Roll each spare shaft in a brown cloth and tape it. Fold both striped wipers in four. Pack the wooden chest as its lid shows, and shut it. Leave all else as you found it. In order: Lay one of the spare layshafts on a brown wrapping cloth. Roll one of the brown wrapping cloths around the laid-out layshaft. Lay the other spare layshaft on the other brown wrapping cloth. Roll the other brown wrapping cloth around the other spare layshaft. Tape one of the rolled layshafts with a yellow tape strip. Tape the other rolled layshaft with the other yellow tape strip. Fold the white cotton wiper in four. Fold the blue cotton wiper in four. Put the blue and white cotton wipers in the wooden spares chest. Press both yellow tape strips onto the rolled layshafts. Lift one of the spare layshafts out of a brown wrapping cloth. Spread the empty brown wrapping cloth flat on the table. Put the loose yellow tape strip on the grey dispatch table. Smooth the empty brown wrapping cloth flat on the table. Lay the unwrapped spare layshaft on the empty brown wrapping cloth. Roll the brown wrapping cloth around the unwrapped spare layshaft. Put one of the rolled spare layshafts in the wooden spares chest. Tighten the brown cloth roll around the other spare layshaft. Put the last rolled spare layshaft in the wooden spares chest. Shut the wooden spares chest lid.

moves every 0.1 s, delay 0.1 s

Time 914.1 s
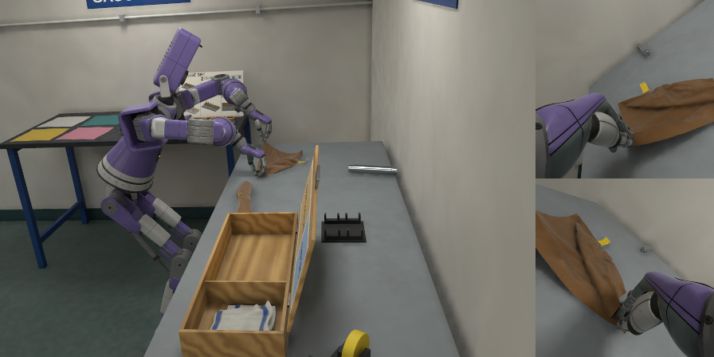C522 R478689742505600494600494494002t515538624i521555626m504554625r487554622e431621676 L485670804500600500401500511000t516456625i522450626m507453626r487453622e434617878

R502494498502500501500t501479499i499521499m500518500r500516500
R503495498502500501500t499488500i500516500
R504497497502500502500t499495501i500508500m500507500r500510500
R504499498502500502500t499500501
R504499498502500502500
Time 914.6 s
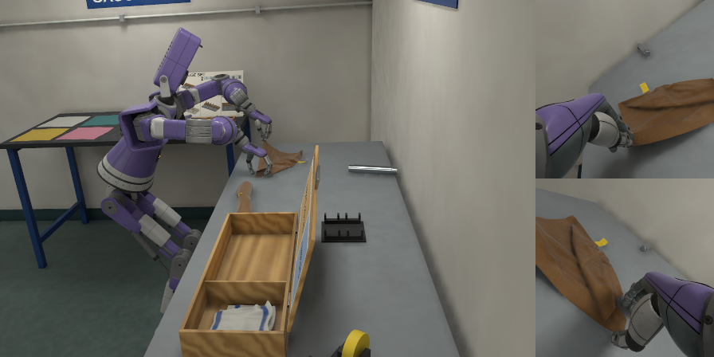C522 R479687741502600497600498494043t515517624i521576625m504575625r487575622e430620674 L485670804500600500401500511000t516456625i522450626m507453626r487453622e434617878

R505500497503500502500 L500500500
R505500497
R503500498
hold
hold
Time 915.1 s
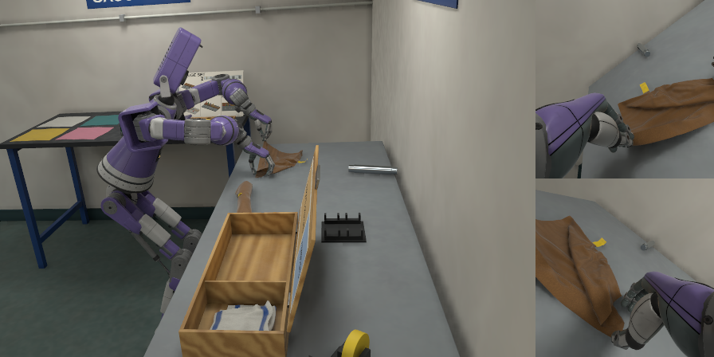C522 R481687740500600500600500494043t515518624i521576625m504576625r487576622e429620673 L485670804500600500401500511000t516456625i522450626m507453626r487453622e434617878

hold
R501503500
R502505501
R502505502
R502505502
R501505501
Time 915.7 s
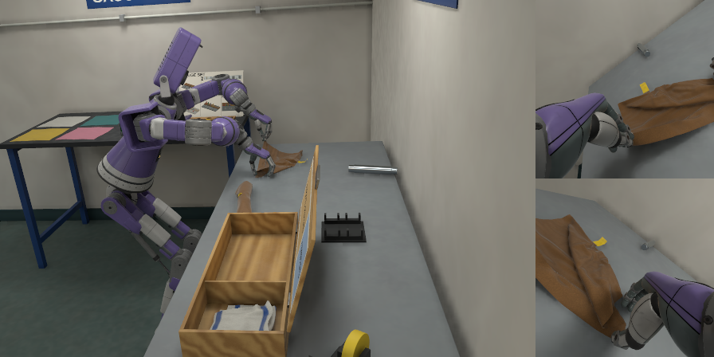C522 R482689740500600500600500494043t515518624i521576625m504576625r487576622e429621673 L485670804500600500401500511000t516456625i522450626m507453626r487453622e434617878

R501505501
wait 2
Ri500499500
Rt501501500m501500500
Rt501504500i500498500m501497500r500497500
R499503500t501505500i500496500m500495500r500495500
R498503500i500496500r500495500
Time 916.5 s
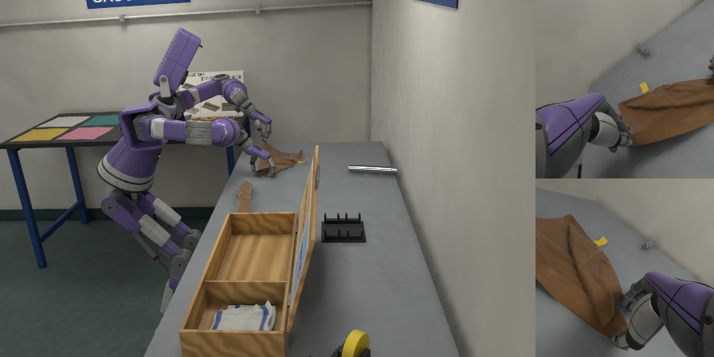C522 R482690741500600500600500495042t514518624i521575625m504574625r487575622e430622674 L485670804500600500401500511000t516456625i522450626m507453626r487453622e434617878

R497504500t501505500i500496500m500495500r500495500
R497504500i500496500m500495500r500495500
R496504500t501504500i500496500m500495500r500495500
Rt501504500i500496500m500495500r500495500
R497504500t501504500i500496500m500495500r500494500
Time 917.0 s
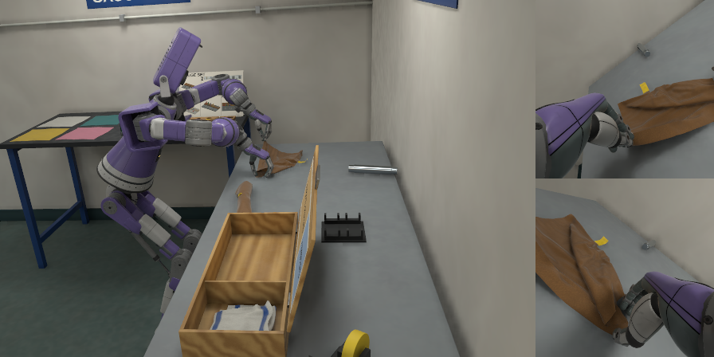C522 R481690741500600500600500494030t515523624i521569625m504566625r487567622e430622673 L485670804500600500401500511000t516456625i522450626m507453626r487453622e434617878

R496504501t500504500i500496500m500495500r500495500
R496504501t500504500i500495500m500495500r500494500
R496504500500500501500t501504500i500495500m500495500r500494500
R496504500t501504500i500495500m500495500r500494500
R496504500t501504500i500495500m500495500r500494500
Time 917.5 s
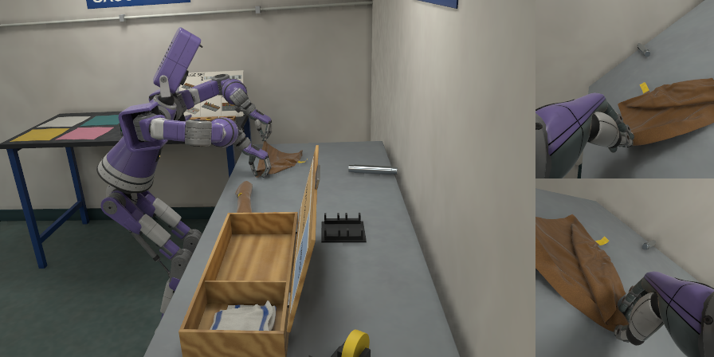C522 R480689741500600500600500494019t514528624i521565626m504559625r487558622e429622673 L485670804500600500401500511000t516456625i522450626m507453626r487453622e434617878

R496504500t500504500i500494500m500495500r500494500
R495504500500500501500t500504500i500493499m500495500r500494500
R495504500t500504500i500493499m500495500r500494500
R495504500t500504500i500493499m500495500
R496504500t500504500i500495500m500495500
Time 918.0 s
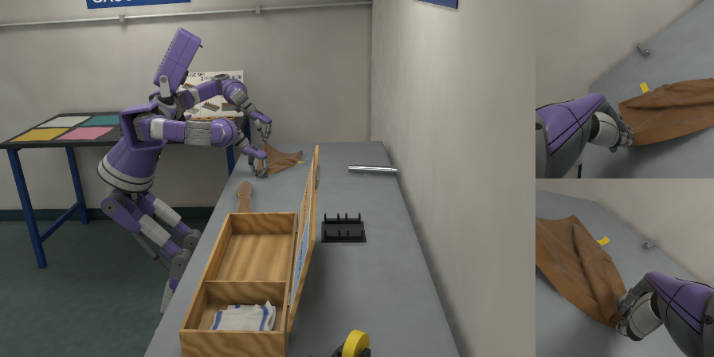C522 R478690741500600500600500494004t515535624i521557625m504551625r487549622e429622673 L485670804500600500401500511000t516456625i522450626m507453626r487453622e434617878

R496503500i500496500
Rt500504501i500495500
Rt500504501i500495500
Rt500506500i500494499
Rt500507499
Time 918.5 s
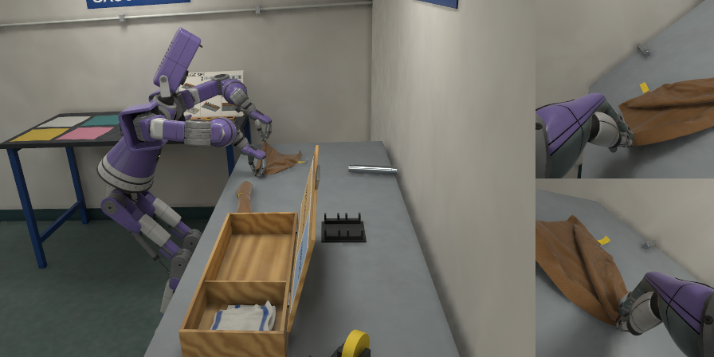C522 R477689741500600500600500494000t515538625i522553626m504549626r487547622e429622673 L485670804500600500401500511000t516456625i522450626m507453626r487453622e434617878

Rt501515495i499490496m501495497
Rt503526489i498484493m501491495
R499503499t504535482i497479490m501488493
R499501499t504534483i495481491
R500496499500501500500i493483492 L501499500
R500491498i496480491e499492501 L501497500
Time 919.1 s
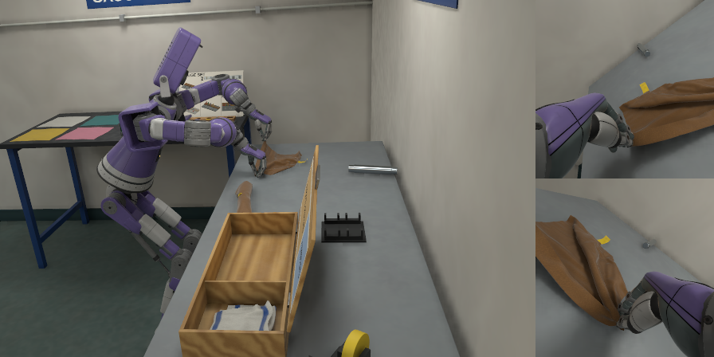C522 R477689741499600500600501494000t515541625i522551626m505549626r487547622e429622672 L485670804500600500401500511000t516456625i522450626m507453626r487453622e434617878

R500486498500502500500 L501495499
R500484498500502500500 L501493499
R500483498500502500500i497479490 L501492500
R501481498500502500500 L501489500
R502479498 L502488499
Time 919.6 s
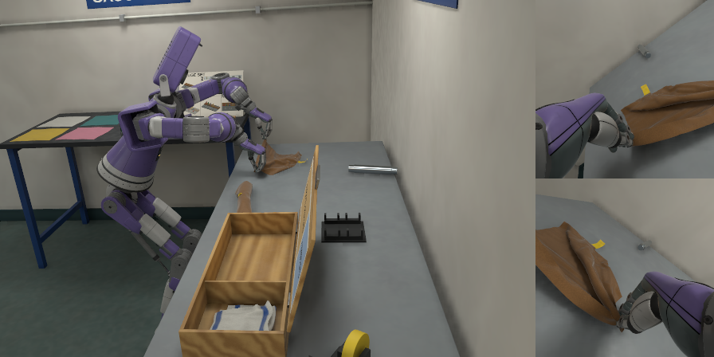C522 R477682740500600500600500491000t515540625i522551626m505549626r487547622e427616672 L486667804500600500401500511000t516456625i522450626m507453626r487453622e434615878

R502479499500502500500 L502487499
R502478499 L503484499
R503477499 L504482499
R504474498 L505477499e500487496
R505473498e496484501 L506474499
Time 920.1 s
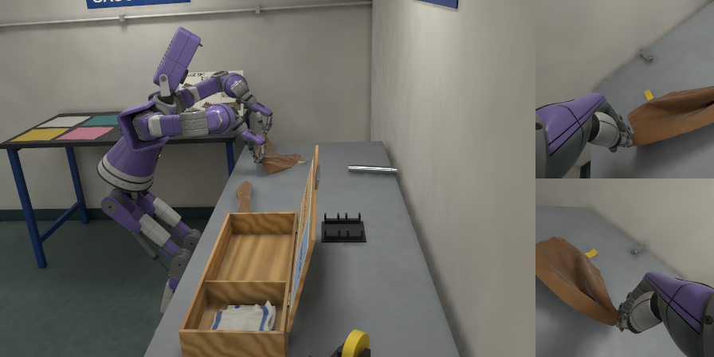C522 R478671739500600500599500489000t515540625i523552626m505549626r487547622e426612672 L487660803500600500401500511000t516456625i522450626m507453626r487453622e434613877

R505473499 L507471499
R507471499 L509469499
R507472498 L509470499
R508473498 L510471499
R508474498499500499500 L510474499500500499500
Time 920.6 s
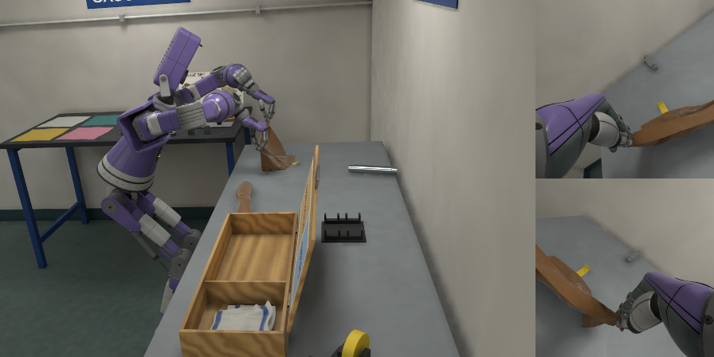C522 R481657739500600500599500489000t515540625i523552626m505549626r487547622e425605672 L491645803500600500401500511000t516456625i522450626m507453626r487453622e434606874

R509475498499500497500 L511476499500500497500
R511475498499500495500 L511477498500500496500
R512476498499500495500 L512479498500500495500
R514476498499500495500 L513479498499500495500e500491495
R514477498500500495500e499491504 L515480498499500495500
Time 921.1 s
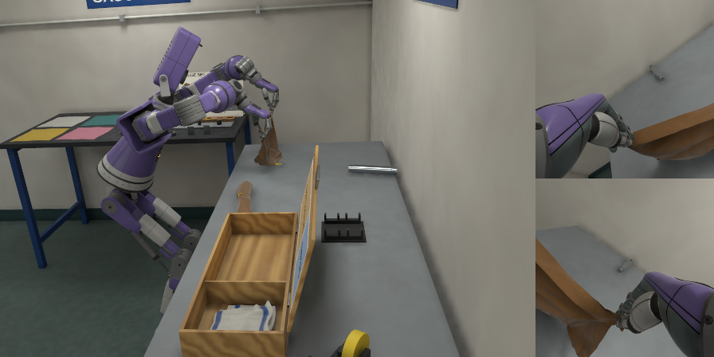C522 R487644738505600499599495489000t515540625i523552626m505549626r487547622e424600674 L497632802505600500401505511000t516456625i522450626m507453626r487453622e436602871

R514479498500500496500e499491504 L514482497499500495500
R514481498499500496500 L513484497499500495500
R512486499499500497500 L510489499
R508490499500500497500 L508492499500500498500
R504494499 L505495499
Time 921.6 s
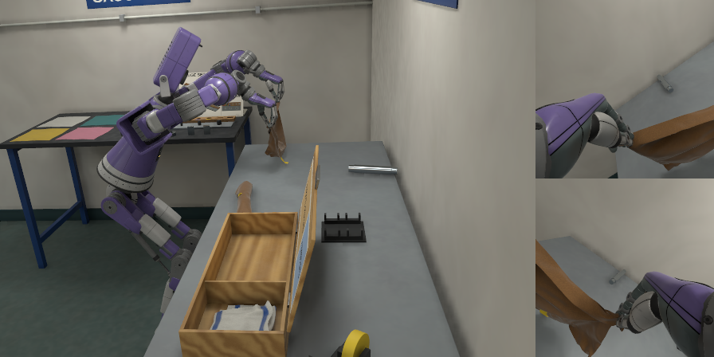C522 R494634737512599498599488489000t515540625i523551626m505549626r487547622e424597676 L504624802513599499401513511000t516456625i522450626m507453626r487453622e437599869

L502498500500500499500
hold
hold
hold
hold
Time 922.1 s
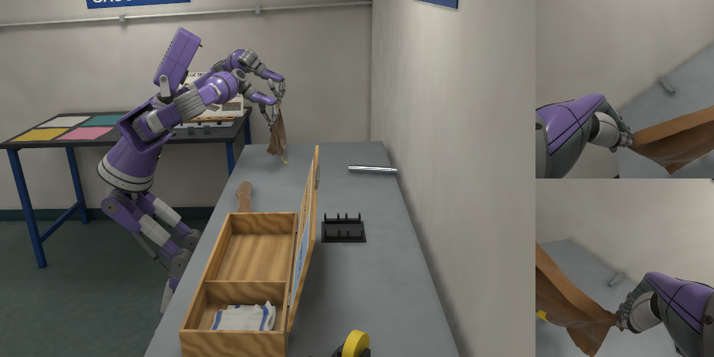C522 R495632737513599499598486489000t515540625i523551626m505549626r487547622e424596676 L505622802514599499402514511000t516456625i522450626m507453626r487453622e437599868

hold
hold
hold
hold
hold
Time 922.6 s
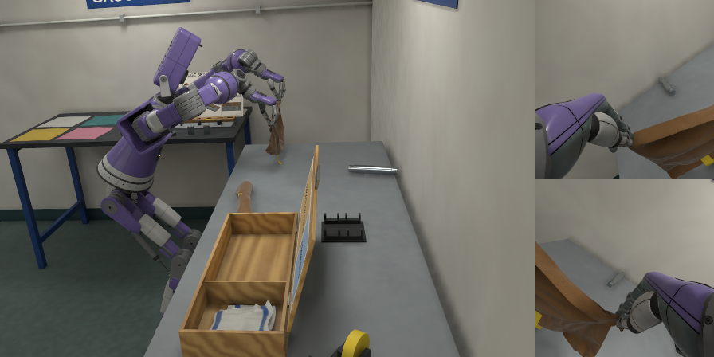C522 R495632737513599499598487489000t515540625i523551626m505549626r487547622e424596676 L505623802514599499402514511000t516456625i522450626m507453626r487453622e437599868

hold
hold
hold
hold
hold
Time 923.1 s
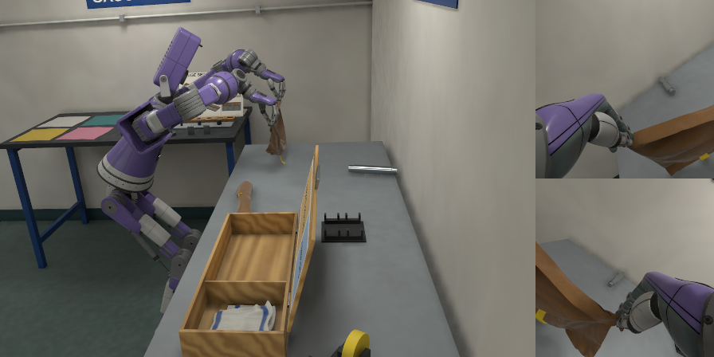C522 R495632737513599499598487489000t515540625i523551626m505549626r487547622e424596676 L505623802514599499402514511000t516456625i522450626m507453626r487453622e437599868

hold
hold
hold
hold
hold
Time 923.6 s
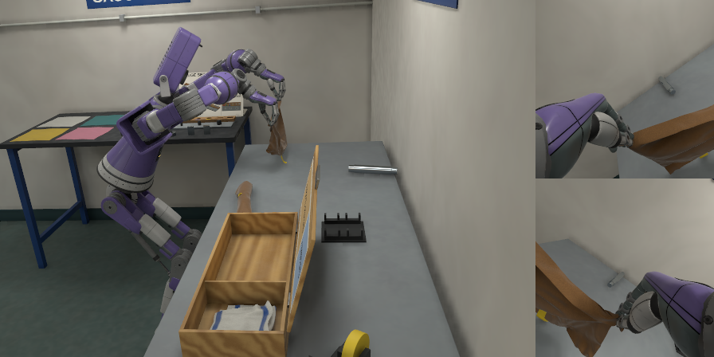C522 R495632737513599499598487489000t515540625i523551626m505549626r487547622e424596676 L505622802514599499402514511000t516456625i522450626m507453626r487453622e437599868

hold
hold
R505500500 L504497499
R511500499499500499500 L509494498500500499500
R518501499499500497500 L516492497500500497500
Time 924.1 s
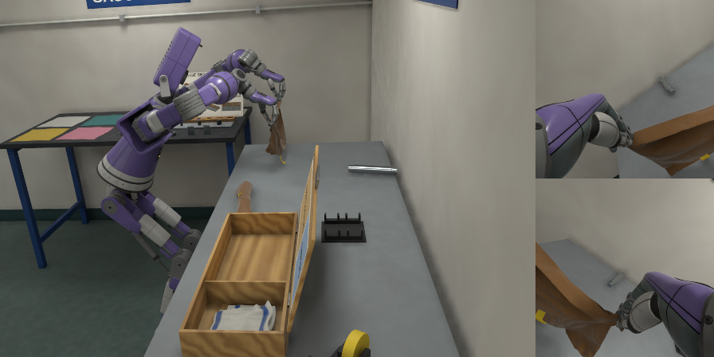C522 R496632737514599499598486489000t515540625i523551626m505549626r487547622e425597677 L506622802514599499402514511000t516456625i522450626m507453626r487453622e438598867

R522502499500500496500 L521491496499500496500
R528502498500500496500 L526490495499500496500
R532502497499500495500 L530490495499500495500
R533503498499500495500 L531493495499500495500e508498486
R534504498499500494500 L531497495499500495500e508499486
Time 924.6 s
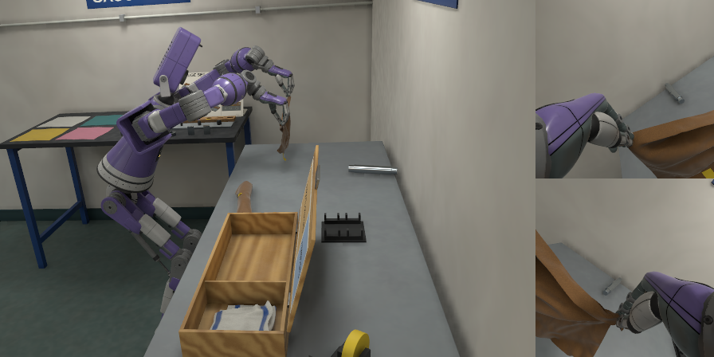C522 R510633736520598498597480489000t515540625i523551626m505549626r487547622e430599681 L519617800521598498403521511000t516456625i522450626m507453626r487453622e442598861

R536507497499500494500 L533501495499500494500e509502486
R539513496499500493500 L537505495499500493500
R540518496499500493500 L538508494499500493500
R539522496499500493500 L536511494499500493500
R530523497499500493500 L528513495499500493500
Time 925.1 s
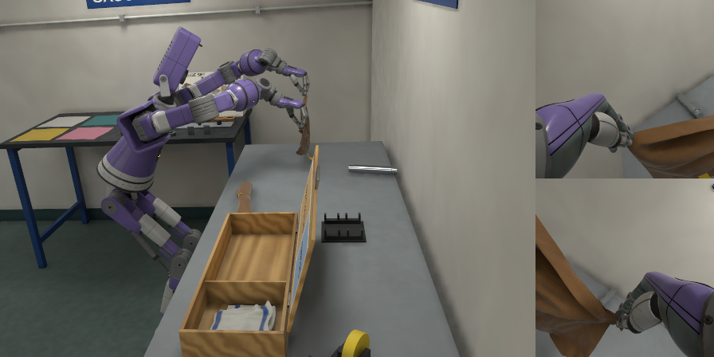C522 R530639736530595496595470490000t516540625i523551626m505549626r487547622e437606689 L537619798530595497405530511000t516456625i522450626m507453626r487453622e448601852

R520523498500500494500 L519514497499500494500
R509522499 L508516499
R501522500500500500500 L500517500500500500500
R495523501500500502500 L495520501500499502500e499503505
R492522502501500503500 L492520502500499503500
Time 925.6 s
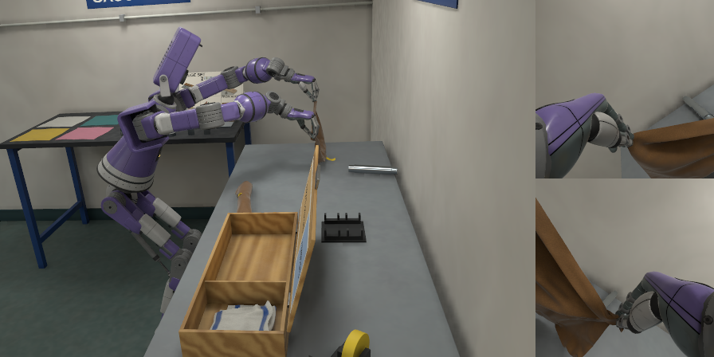C522 R537650735535594496593465490000t516540625i523551626m505549626r487547622e439611690 L544626797535594496407535510000t516456625i522450626m507453626r487453622e450605852

R490519502501500503500 L490519502501500503500
R489514502500500503500 L489516502501500504500
R486511502500500505500e497497497 L486513502501500506500
R484507503501500507500 L483509503501500507500
R481504503502500508500 L479505504501500507500
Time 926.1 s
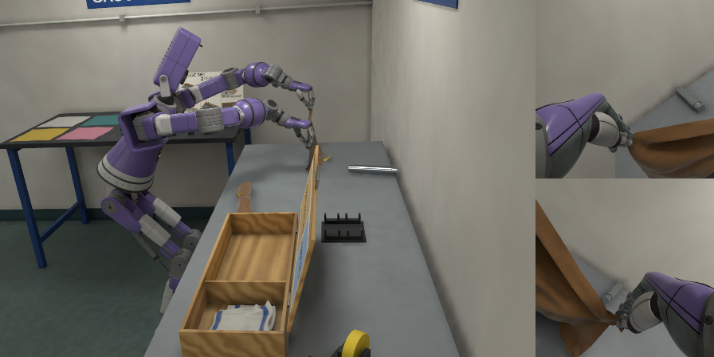C522 R531659736528596497595472489000t516540625i523551626m505549626r487547622e438613688 L538635798528596498404528510000t516456625i522450626m507453626r487453622e448607856

R477503504502500508500 L475504504501500508500
R475503504501500508500 L473504504501500508500
R473503504501500508500 L471504504501500508500e493495511
R475503504501500508500 L471505504501500508500e492496512
R477504503501500508500 L472507504501500509500e493497510
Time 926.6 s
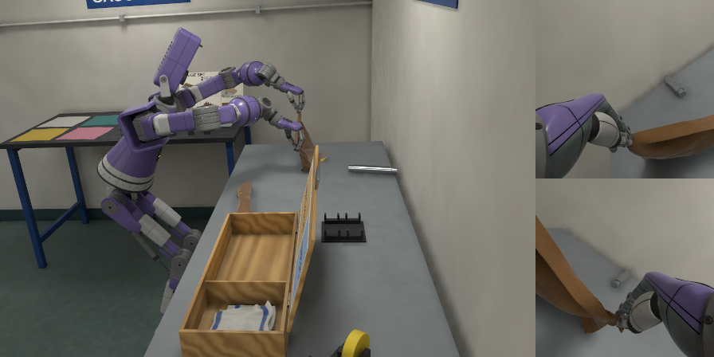C522 R518661738515599499598485489000t516540625i523551626m505549626r487547622e436611684 L523638799515599499402515510000t516456625i522450626m507453626r487453622e444605862

R479507503501500508500 L473511505502500509500
R482507502501500506500 L474511504502500508500
R483509502501500505500 L474515504501500508500
R483510502501500504500 L474518504501500508500
R484512502500500504500 L475521504501500509500
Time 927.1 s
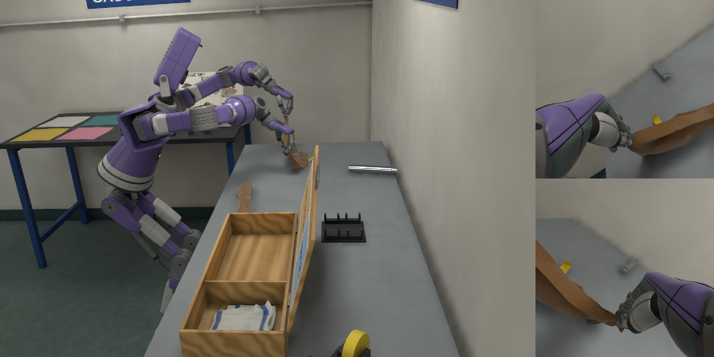C522 R507665738504600500599496489000t516541625i523552626m505549626r487547622e434611681 L509644801501600500401501510000t516456625i522450626m507453626r487453622e441607867

R486512501500500504500 L475522503501501508500
R486513501501500505500 L475524504501501508500e495503508
R486513501501500505500 L475525504502500508500e496504507
R486514501 L475526504501500507500e496508508
R486516501 L474529504501500505500e495511510
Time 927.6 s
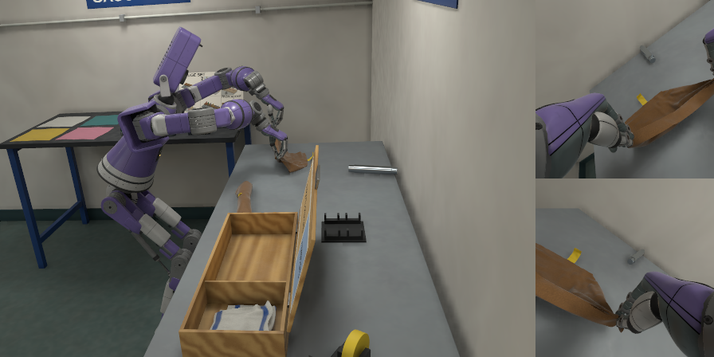C522 R500670739497600501599503489000t516541625i523552626m505549626r487547622e433613679 L497654802489599502401488511000t516456625i522450626m507453626r487453622e440609870

R487518502 L475530504500500504500e494512511
R487518502 L475531504500500503500e495511508
R489517502 L477531503501500503500
R490516501 L480530503501500503500
R491516501 L483528503
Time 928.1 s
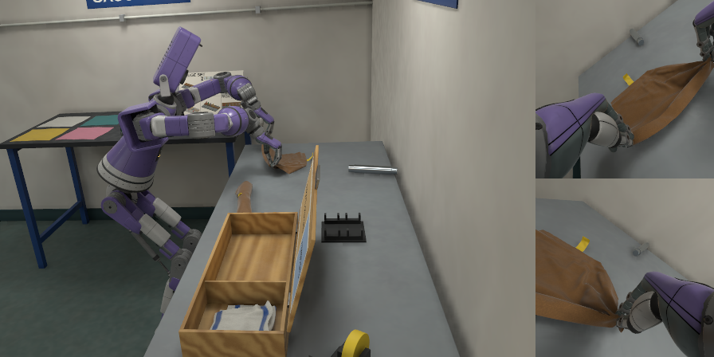C522 R493680739496600501599504489000t516541625i523552626m505549626r487547622e432617677 L482671804481598503402481511000t516456625i522450626m507453626r487453622e436616875

R492513501500500499500 L485525503
R492512502 L487523502499500499500
R493511501500500498500 L489522501
R495509501 L492519501500500499500
R496508501500500499500 L493516501500500499500
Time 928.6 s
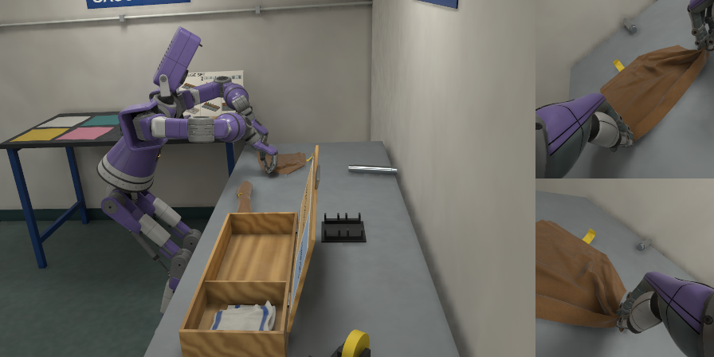C522 R489686740498600501599502489000t516541625i523552626m505549626r487547622e432620676 L476683805481598502402481510000t516456625i522450626m507453626r487453622e435621877

R497506501 L496512501
R498504501499500499500 L498508501500500499500
hold
L499501500
hold
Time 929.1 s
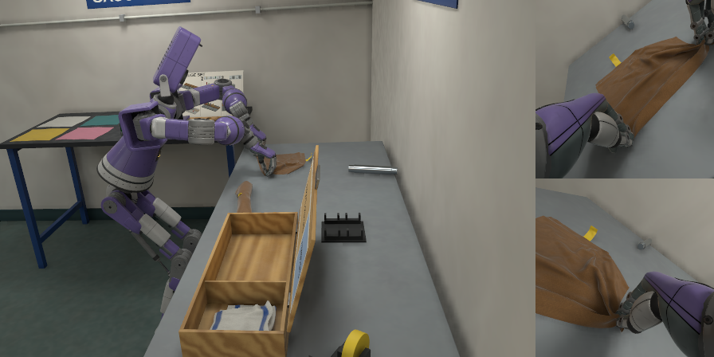C522 R488688740500600500599500489000t516541625i523552626m505549626r487547622e432622676 L474688805483598502402482510000t516456625i522450626m507453626r487453622e435624878

hold
Lt503468485i496520490m498509494
Lt501480491i498511495m497503496r500495500
Lt500502498i499496500m498492499r500490500
Lt500515500i499486500m499482502r500479502
Lt500517500i499487500m499487501r500485501
Lt500515500i499488500m499488500r500490499
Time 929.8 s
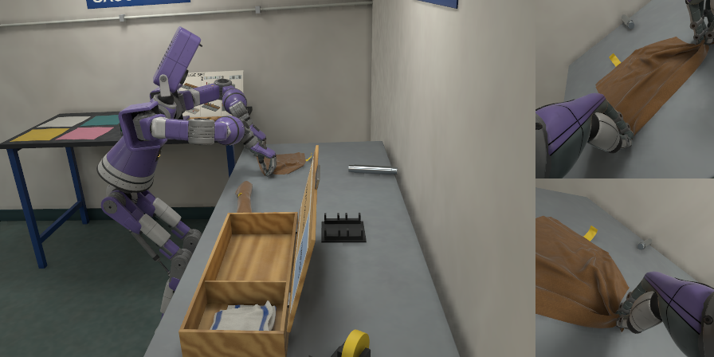C522 R488688740500600500599500489000t516541625i523552626m505549626r487547622e432622676 L474688805483598502402482510005t515462624i522442626m505441626r487439623e435624878

Lt500507500
hold
hold
hold
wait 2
L496498501500500499500e498497502
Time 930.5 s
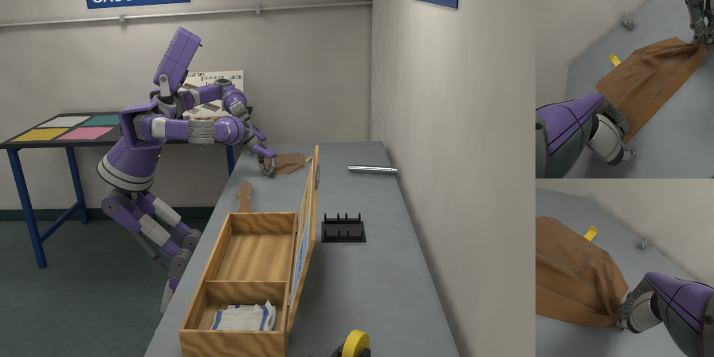C522 R488688740500600500599500489000t516541625i523552626m505549626r487547622e432622676 L474688805483598502402482510024t515473625i521434626m504434625r487433621e435624878

L492494502499500498500e495495504
L493486502499501496500
L497478501498503496500
L503472498497505496500
L507470494497506496500
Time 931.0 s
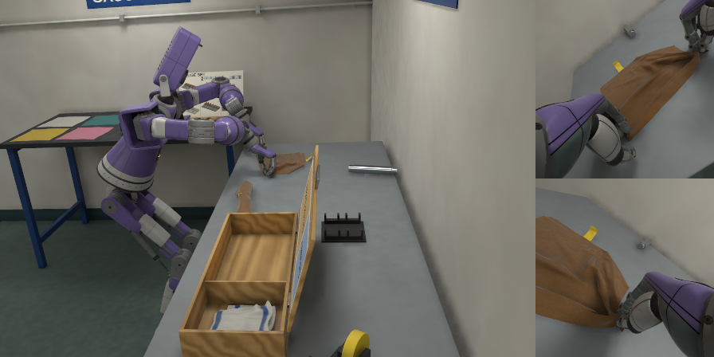C522 R488688740500600500599500489000t516541625i523552626m505549626r487547622e432622676 L472682805488599501402488513024t515473625i521434626m504434625r487433621e432621880

L512477490497508496500
L516486486496511497500
L519493481495513498500
L520497476495514498500
L520499473496513498500e515498486
